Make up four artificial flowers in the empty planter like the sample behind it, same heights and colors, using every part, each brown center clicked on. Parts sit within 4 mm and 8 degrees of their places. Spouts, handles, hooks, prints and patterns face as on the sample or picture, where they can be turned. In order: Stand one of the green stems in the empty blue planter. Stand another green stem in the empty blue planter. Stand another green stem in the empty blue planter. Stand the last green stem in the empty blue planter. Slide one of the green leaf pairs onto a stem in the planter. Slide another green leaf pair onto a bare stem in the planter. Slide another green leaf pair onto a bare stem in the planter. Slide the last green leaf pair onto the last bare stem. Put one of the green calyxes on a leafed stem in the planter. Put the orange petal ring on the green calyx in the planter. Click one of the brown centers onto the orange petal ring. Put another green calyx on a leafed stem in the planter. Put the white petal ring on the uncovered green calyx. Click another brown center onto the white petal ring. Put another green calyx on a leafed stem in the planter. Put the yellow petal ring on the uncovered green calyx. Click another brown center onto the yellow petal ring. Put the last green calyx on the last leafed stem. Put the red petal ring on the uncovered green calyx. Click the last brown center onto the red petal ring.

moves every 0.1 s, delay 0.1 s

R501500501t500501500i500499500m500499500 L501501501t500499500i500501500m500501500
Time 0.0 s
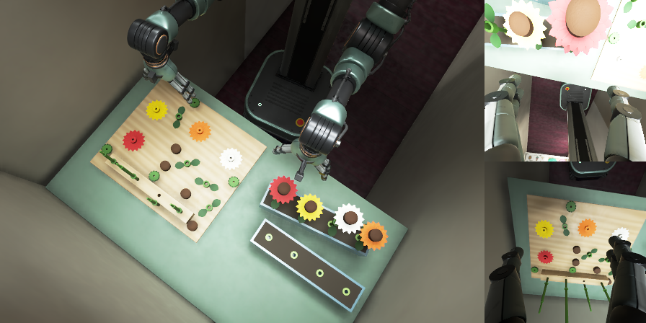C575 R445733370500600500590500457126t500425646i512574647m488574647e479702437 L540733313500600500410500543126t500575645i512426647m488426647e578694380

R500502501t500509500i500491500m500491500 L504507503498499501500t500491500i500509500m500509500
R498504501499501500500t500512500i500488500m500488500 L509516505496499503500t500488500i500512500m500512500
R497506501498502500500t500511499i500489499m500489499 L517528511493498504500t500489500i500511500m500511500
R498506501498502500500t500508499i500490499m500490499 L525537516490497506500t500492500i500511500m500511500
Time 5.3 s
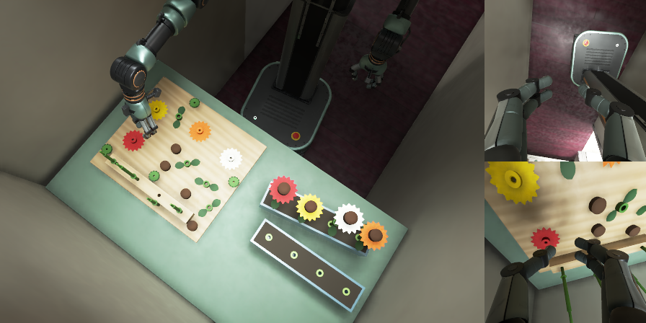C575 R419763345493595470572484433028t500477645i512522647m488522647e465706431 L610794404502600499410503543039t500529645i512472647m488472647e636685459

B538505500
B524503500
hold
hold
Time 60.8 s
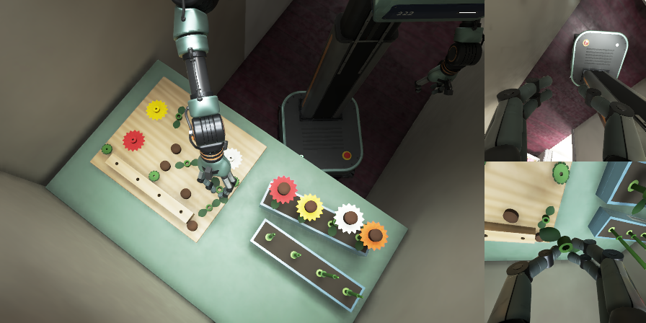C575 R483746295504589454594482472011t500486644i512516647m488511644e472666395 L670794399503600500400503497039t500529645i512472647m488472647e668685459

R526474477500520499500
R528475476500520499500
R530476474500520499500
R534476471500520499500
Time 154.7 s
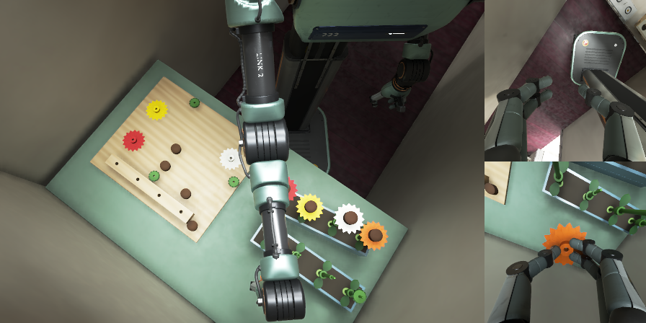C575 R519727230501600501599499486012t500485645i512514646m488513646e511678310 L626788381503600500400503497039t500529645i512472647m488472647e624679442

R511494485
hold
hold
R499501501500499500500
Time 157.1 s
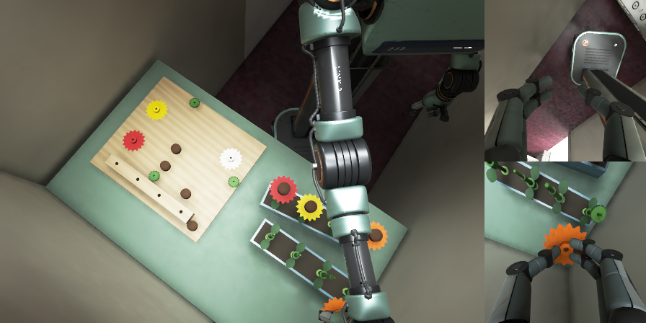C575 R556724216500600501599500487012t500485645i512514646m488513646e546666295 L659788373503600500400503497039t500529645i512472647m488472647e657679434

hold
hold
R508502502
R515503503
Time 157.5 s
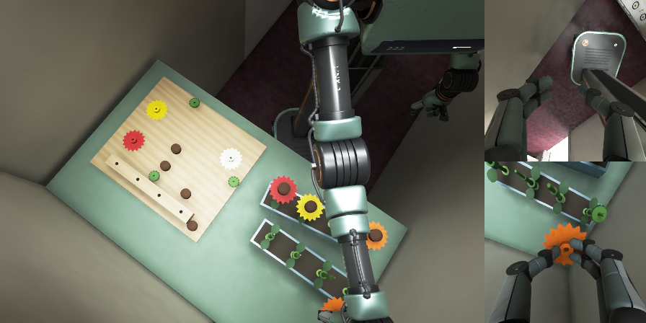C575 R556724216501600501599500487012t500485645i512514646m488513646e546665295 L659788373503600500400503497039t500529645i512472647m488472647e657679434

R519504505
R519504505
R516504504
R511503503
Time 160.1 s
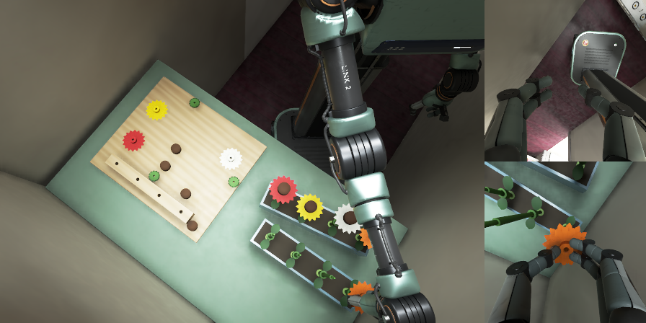C575 R575733225501600500600499497012t500485645i512514646m488513646e558673302 L659788373503600500400503497039t500529645i512472647m488472647e657679434

R500508500
R500509501
R500509500
R500509500
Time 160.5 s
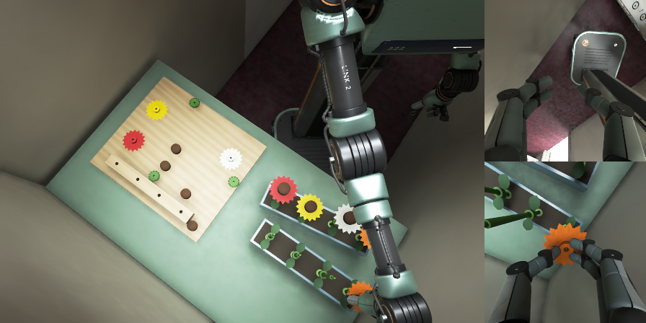C575 R576737225501600500600499497012t500485645i512514646m488513646e557673302 L659788373503600500400503497039t500529645i512472647m488472647e657679434

hold
hold
R500501501
hold
hold
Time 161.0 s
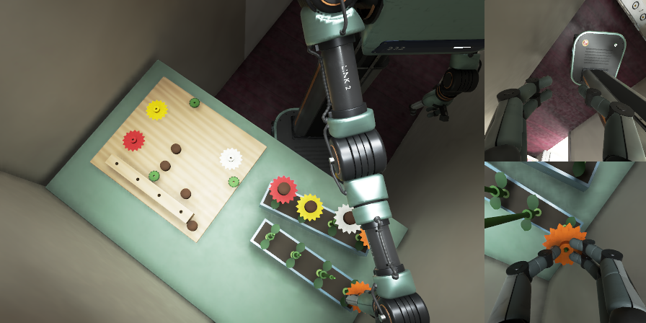C575 R576739225501600500600499497012t500485645i512514646m488513646e557673301 L659788373503600500400503497039t500529645i512472647m488472647e657679434

hold
Rt500505498i500497499m500497499
R500502501t500501500i500499500m500499500
Rt500498500i500502500m500502500
Rt500497500i500503500m500503500
Rt500496500i500504500m500504500
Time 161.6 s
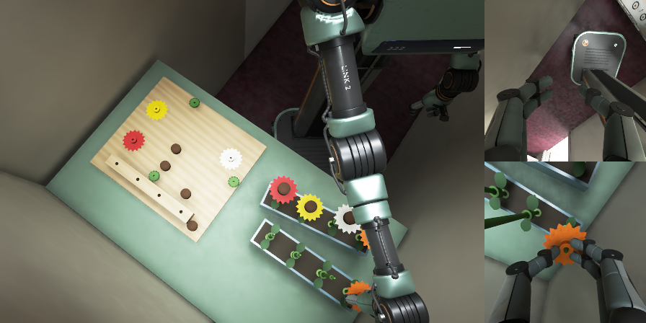C575 R576739225501600500600499497014t500483645i512516646m488514646e557673301 L659788373503600500400503497039t500529645i512472647m488472647e657679434

R499499500t500492500i500508500m500509500
R499489500t500485500i500515500m500517500
R498479500
R491477500500499500500i500509500
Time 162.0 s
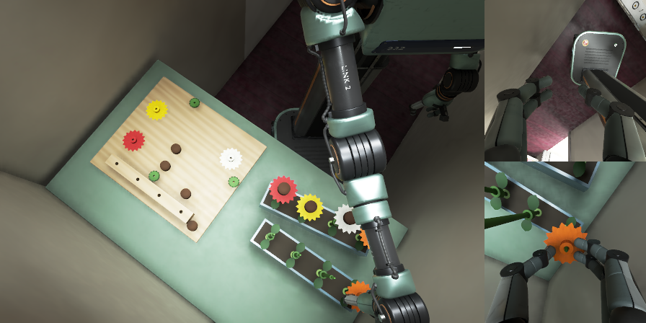C575 R576737224501600500600499497032t500474645i512524646m488523646e557673302 L659788373503600500400503497039t500529645i512472647m488472647e657679434

R479480499500498500500
R462490498500497500500t500498500
R449499499500497500500
R443507502500496499500
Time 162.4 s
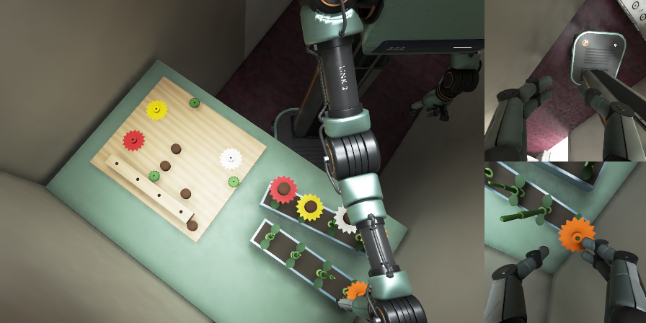C575 R567729224501600500600499500049t500466645i512533646m488533646e553675302 L659788373503600500400503497039t500529645i512472647m488472647e657679434

R444511504499496499500
R445515507499496500500
R447516509500496500500
R447518512500496500500
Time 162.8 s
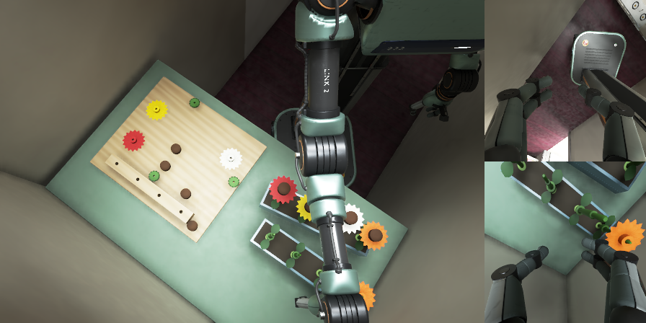C575 R544733225502600499600498505050t500465645i512533646m488533646e540682305 L659788373503600500400503497039t500529645i512472647m488472647e657679434

R448520515499496500500
R450521517499496500500
R451522519500496500500
R453523522500496500500
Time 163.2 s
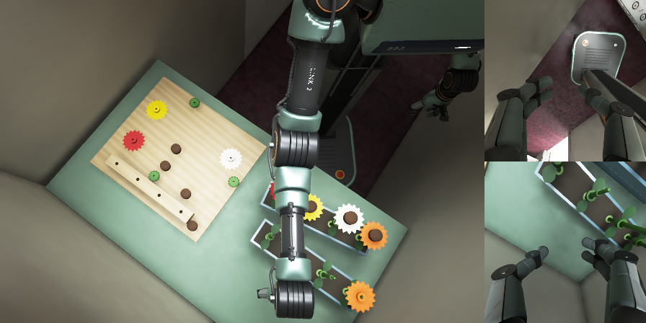C575 R522741230502600499599498511050t500465645i512533646m488533646e526687310 L659788373503600500400503497039t500529645i512472647m488472647e657679434

R454523524499496500500
R455525526499496500500
R456525527499496500500
R458525529499496500500
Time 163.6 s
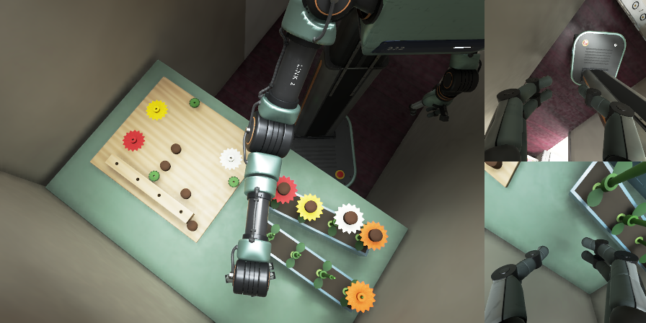C575 R502751240502600498598498517050t500465645i512533646m488533646e513692320 L659788373503600500400503497039t500529645i512472647m488472647e657679434

R458526531499496500500
R459527532499496500500
R461526532499496500500
R462525532499496500500
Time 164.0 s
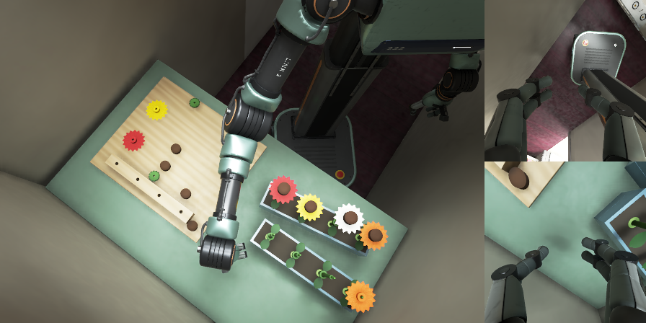C575 R484761252503600497597498523050t500465645i512533646m488533646e501694331 L659788373503600500400503497039t500529645i512472647m488472647e657679434

R462525532499495500500
R461526533499495500500
R465524530499496500500
R472519525
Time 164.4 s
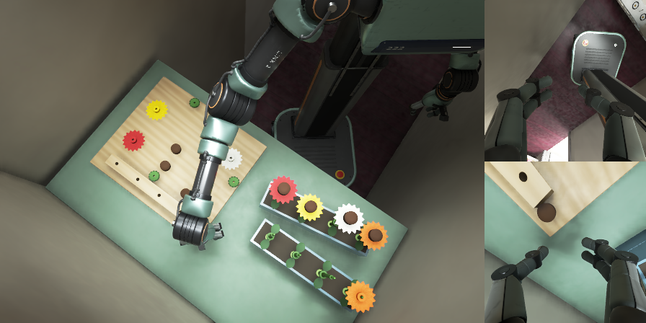C575 R468772266503600496595498530050t500465645i512533646m488533646e492693340 L659788373503600500400503497039t500529645i512472647m488472647e657679434

R481512516500498500500
R490507508
R495504504
R498502502
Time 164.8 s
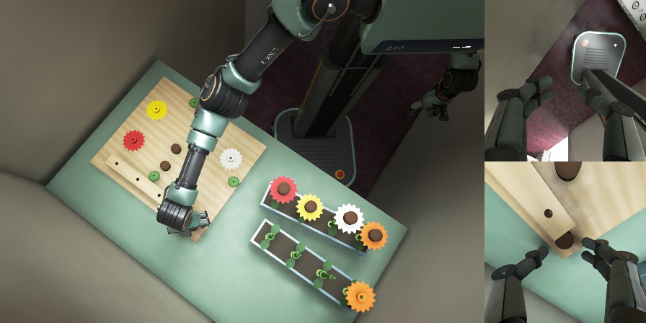C575 R459777273504600496594498533050t500465645i512533646m488533646e488691343 L659788374503600500400503497039t500529645i512472647m488472647e657679434

hold
hold
hold
hold
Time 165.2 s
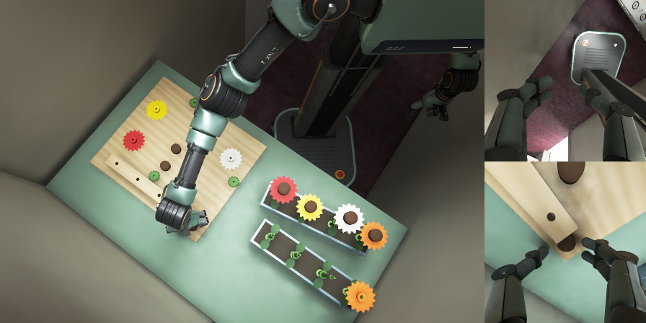C575 R458778274504600496594498533050t500465645i512533646m488533646e488691343 L659788373503600500400503497039t500529645i512472647m488472647e657679434

hold
R502501499
hold
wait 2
R501509501t500504500i500495500m500495500
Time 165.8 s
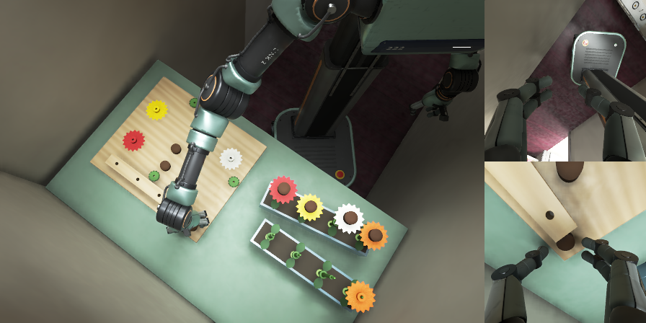C575 R459778274504600496594498533050t500465645i512533646m488533646e488691343 L659788373503600500400503497039t500529645i512472647m488472647e657679434

R501516501
R501516500t500504500m500495500
R501511499t500504500i500495500m500495500
R501506500t500504500m500495500
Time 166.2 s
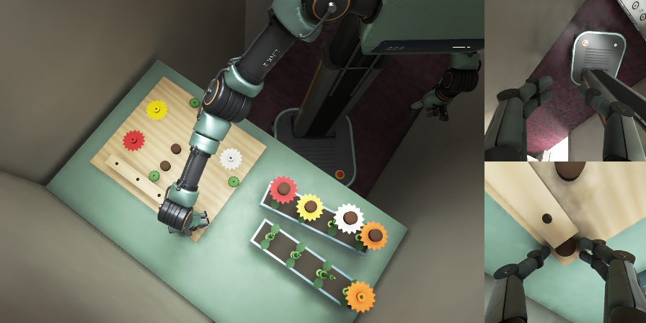C575 R459782274504600496594498533042t500469645i512529646m488529646e490691340 L659788373503600500400503497039t500529645i512472647m488472647e657679434

Rt500504500i500496500m500495500
Rt500504500i500496500m500495500
Rt500504500i500496500m500496500
R500501500t500504500i500496500m500496500
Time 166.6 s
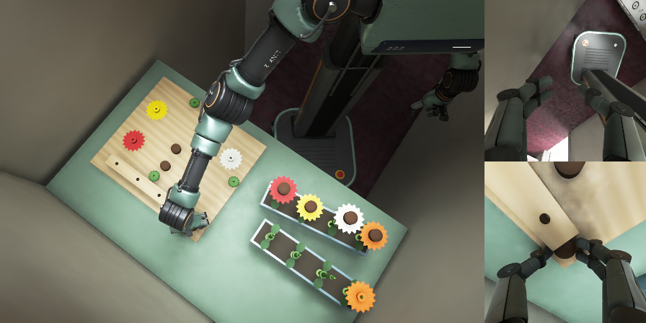C575 R459784274504600496594498533032t500474645i512524646m488523646e491692339 L659788374503600500400503497039t500529645i512472647m488472647e657679434

Rt500504500i500496500m500496500
Rt500499500i500501500m500501500
Rt500503499i500498499m500498499
Rt500506498i500496498m500496498
Rt500509497i500494498m500494498
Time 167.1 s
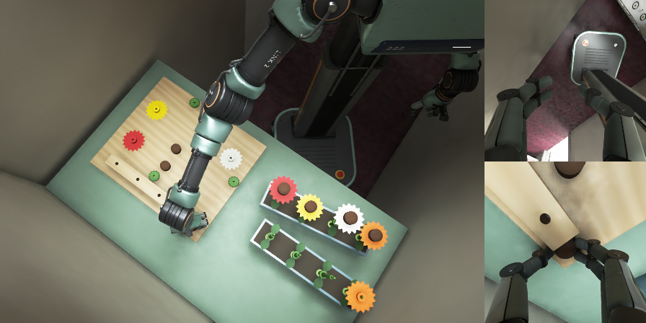C575 R459784274504600496594498533028t500476645i512522646m488521646e491691339 L659788373503600500400503497039t500529645i512472647m488472647e657679434

R500501500t500508498
R499501500i500495499m500494499
hold
hold
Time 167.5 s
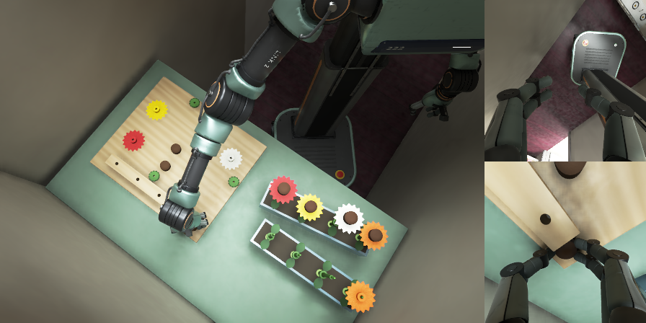C575 R459784274504600496594498533026t500477645i512521646m488520646e491691339 L659788373503600500400503497039t500529645i512472647m488472647e657679434

hold
R500490500
R502478499
R510470492
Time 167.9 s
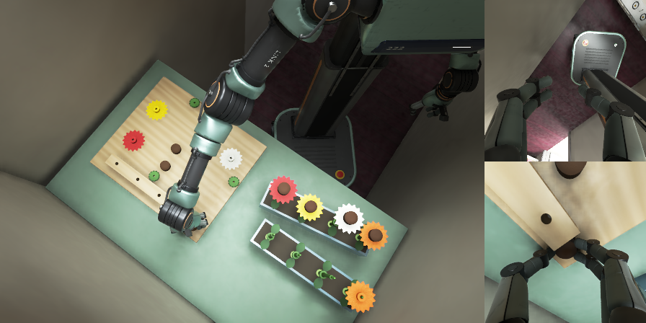C575 R459782274504600496594498533026t500477645i512521646m488520646e490691340 L659788373503600500400503497039t500529645i512472647m488472647e657679434

R520468484
R529468476
R535471471
R539474468
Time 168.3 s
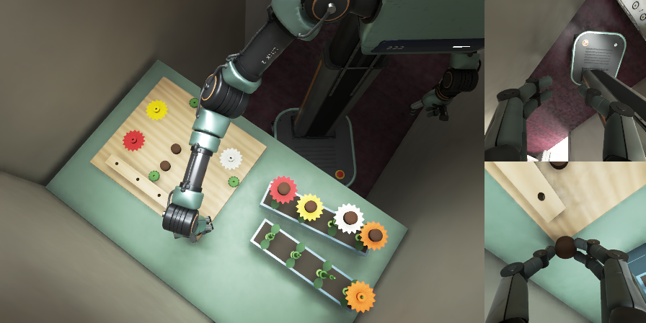C575 R466769268503600496594498533026t500477645i512521646m488520646e489692343 L659788374503600500400503497039t500529645i512472647m488472647e657679434

R539477469
R541477469
R541478469
R542479470
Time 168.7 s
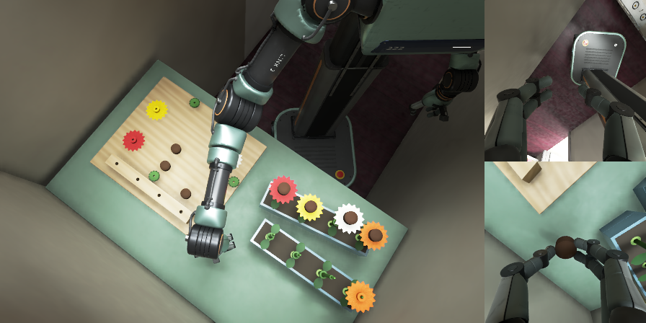C575 R482758254503600496594498533026t500477645i512521646m488520646e498693334 L659788373503600500400503497039t500529645i512472647m488472647e657679434

R543480471
R544480471
R543481473
R545481474
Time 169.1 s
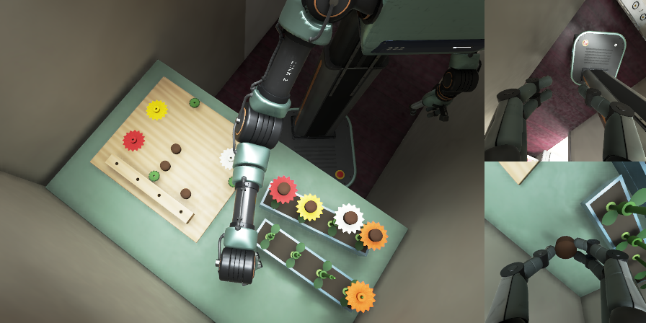C575 R500749242503600496594498533026t500477645i512521646m488520646e510693323 L659788373503600500400503497039t500529645i512472647m488472647e657679434

R546482475
R546482476
R548482478m500493497
R549484480
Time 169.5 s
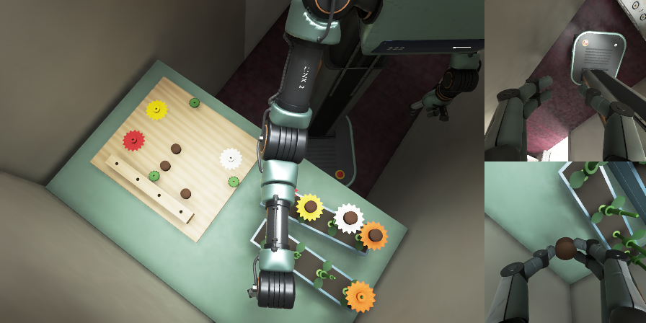C575 R520741231503600496594498533025t500478645i512520646m488520647e523689312 L659788373503600500400503497039t500529645i512472647m488472647e657679434

R551485482
R552486485
R553488487
R554490490
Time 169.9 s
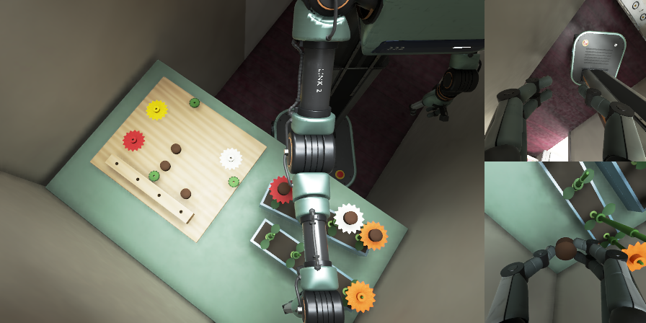C575 R541734223503600496594498533025t500478645i512520646m488520646e537682305 L659788373503600500400503497039t500529645i512472647m488472647e657679434

R553493493
R551495496
R544497498
R532499500499500499500
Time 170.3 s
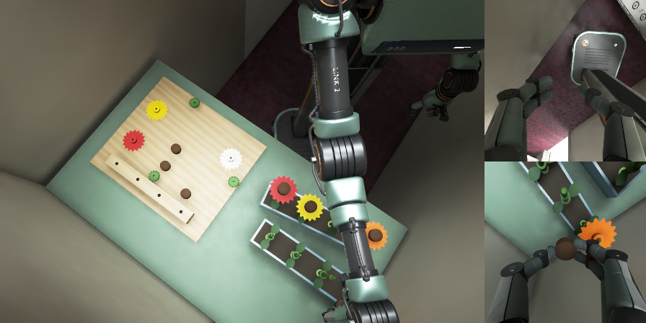C575 R563731220503600496594498533025t500478645i512520646m488520646e550675301 L659788373503600500400503497039t500529645i512472647m488472647e657679434

R518500501
R507502501
hold
hold
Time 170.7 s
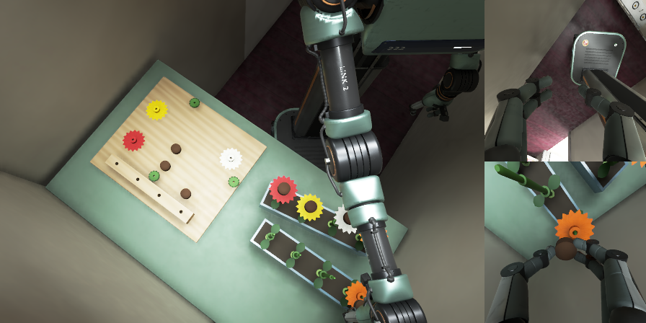C575 R573730220504600495594498533025t500478645i512520646m488520646e555672300 L659788373503600500400503497039t500529645i512472647m488472647e657679434

hold
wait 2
R499500501
hold
hold
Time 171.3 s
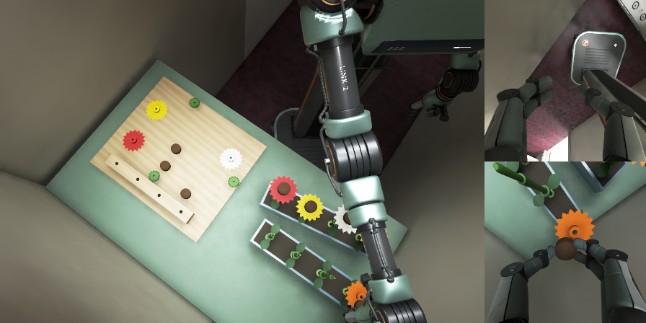C575 R573730220504600495594498533025t500478645i512520646m488520646e555672300 L659788373503600500400503497039t500529645i512472647m488472647e657679434

R506504511500500501500
R512507520500500502500
R510509517
R503508507
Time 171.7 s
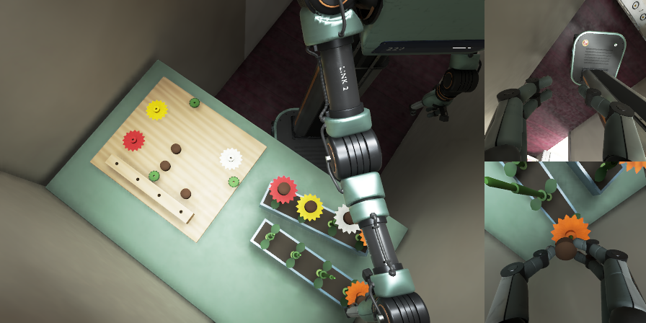C575 R575732223503600495594499533025t500478645i512520646m488520646e557677304 L659788373503600500400503497039t500529645i512472647m488472647e657679434

R500509501
R499511500500500500500
R499510499
R500509501
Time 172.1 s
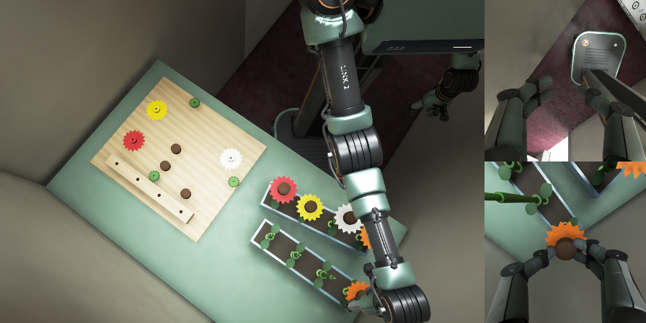C575 R576735225502600495594500533025t500478645i512520646m488520646e558678306 L659788373503600500400503497039t500529645i512472647m488472647e657679434

R501506501
R500502501
hold
hold
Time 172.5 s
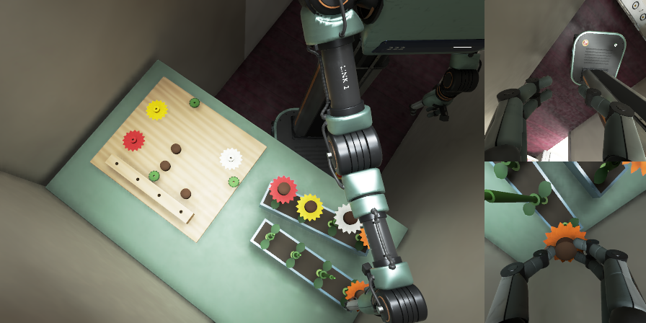C575 R576738225502600495594500533025t500478645i512520646m488520646e558678306 L659788373503600500400503497039t500529645i512472647m488472647e657679434

hold
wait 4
R500501501t500517493i500489497m500485495
R500502501t500531484i500478491m500474489
R500503501t500539475i500470486m500466483
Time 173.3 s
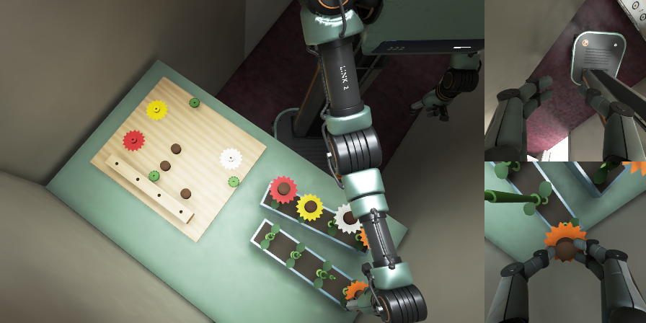C575 R576738225502600495594500533024t500478645i512519646m488520646e558678306 L659788373503600500400503497039t500529645i512472647m488472647e657679434

R500504501
R500507501t500538476i500470485m500465482
R499512501t500537477
R499516501m500464482
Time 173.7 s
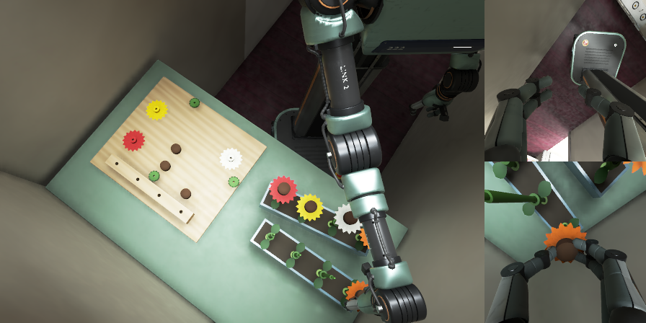C575 R576738225502600494594500533021t500481643i512518645m488520646e558678306 L659788374503600500400503497039t500529645i512472647m488472647e657679434

R498519501
R498522502i500469485m500466484
R498525502
R498525503
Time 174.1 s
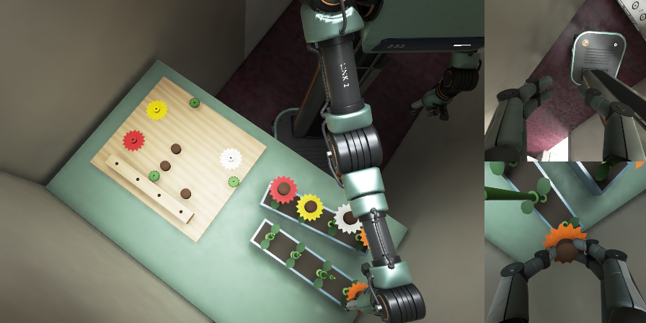C575 R576739224503600493594500533021t500481643i512518645m488520646e557677305 L659788374503600499400503497039t500529645i512472647m488472647e657679434

R497523504
R497515504
R497505504
R498499503
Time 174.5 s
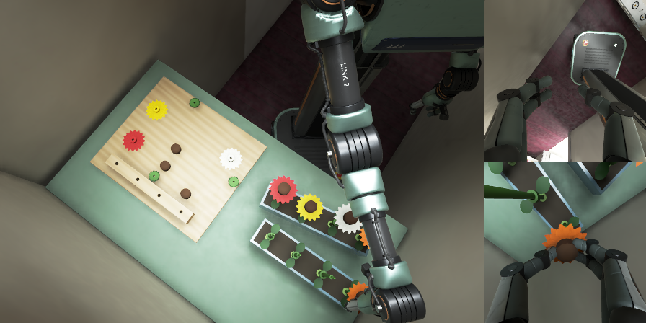C575 R576739224503600493594499533021t500481643i512519645m488520646e557677305 L659788374503600499400503497039t500529645i512472647m488472647e657679434

R498495502
R499495501
hold
hold
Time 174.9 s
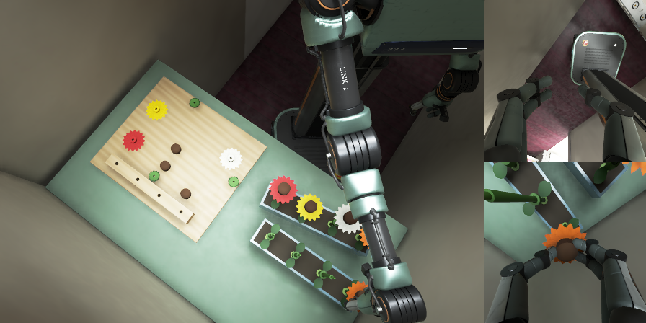C575 R576738225503600495594499533021t500481643i512519645m488520646e558679306 L659788373503600500400503497039t500529645i512472647m488472647e657679434

hold
R499500500
hold
hold
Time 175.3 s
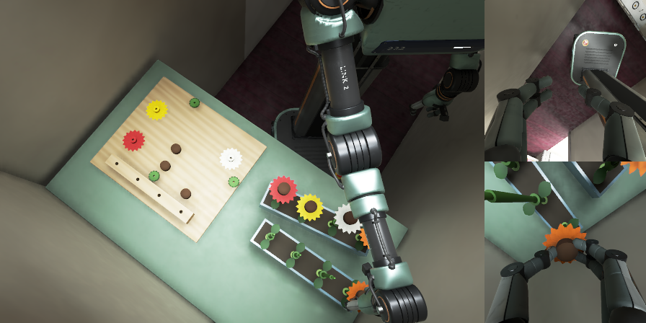C575 R576737225503600495594499533021t500481643i512519645m488520646e558678306 L659788373503600500400503497039t500529645i512472647m488472647e657679434

hold
R499504501t500520491i500483494m500481494
R498506501t500499500i500499500m500499500
R498505501t500499500i500501500m500501500
Rt500499500i500503500m500503500
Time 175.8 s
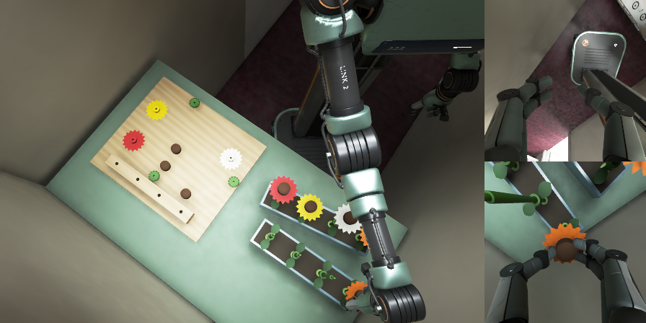C575 R575738225503600495594499533025t500478644i512519646m488521646e557679306 L659788373503600500400503497039t500529645i512472647m488472647e657679434

Rt500498500i500504500m500504500
Rt500492500i500510500m500509500
Rt500489501i500511500m500509500
R500499501t500493501
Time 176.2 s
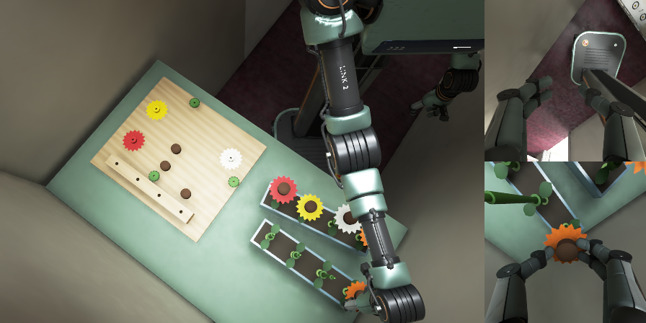C575 R575738225502600495594500533037t500473644i512526646m488528646e557679306 L659788373503600500400503497039t500529645i512472647m488472647e657679434

R500490501t500496501i500504501m500503500
R498481500
R489477498500503500500t500499501
R476480497500506500500
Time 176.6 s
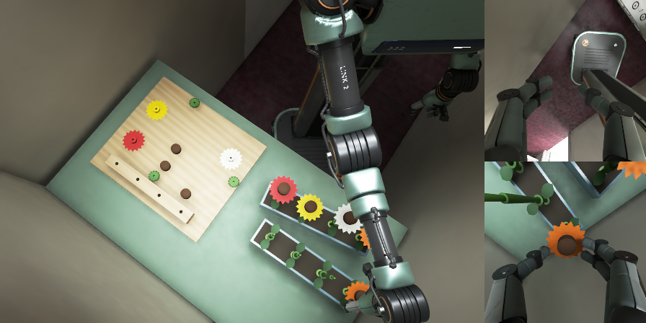C575 R575733225502600495595500533048t500467645i512533647m488532646e558679306 L659788373503600500400503497039t500529645i512472647m488472647e657679434

R459487497501508500500
R447494498501510500500
R443499501501510499500
R443502505501510499500
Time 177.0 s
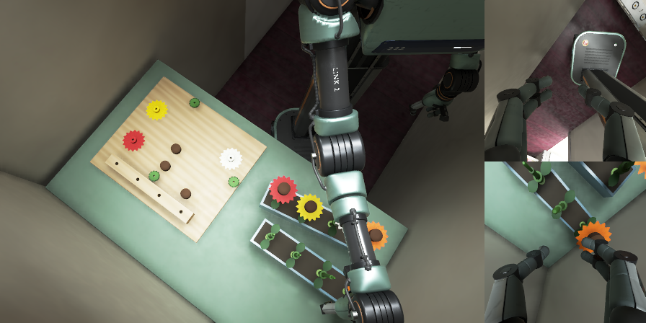C575 R557728224502600495598499520048t500467646i512533647m488532646e550680305 L659788373503600500400503497039t500529645i512472647m488472647e657679434

R444504509501510500500
R444506512501510500500
R445507515500509500500
R446509518500509500500
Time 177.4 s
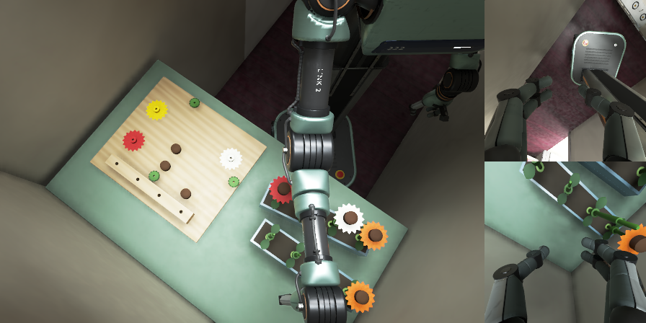C575 R533729227502600496600498506048t500467646i512533647m488532646e535684307 L659788373503600500400503497039t500529645i512472647m488472647e657679434

R448511522501508500500
R450511525501508500500
R452512527500508500500
R453513529500508500500
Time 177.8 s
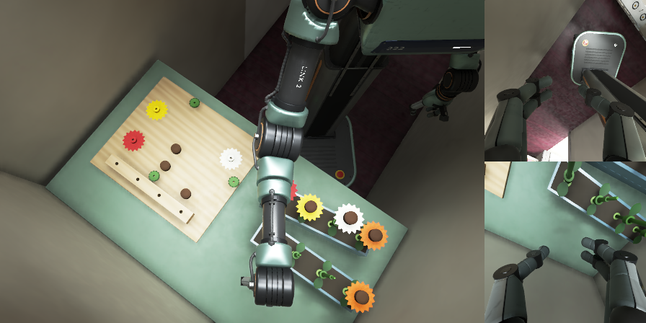C575 R511733236502600497600498494048t500467646i512533647m488532646e519690315 L659788373503600500400503497039t500529645i512472647m488472647e657679434

R455515531501508500500
R455516533501507500500
R457516535500507500500
R459516537500507500500
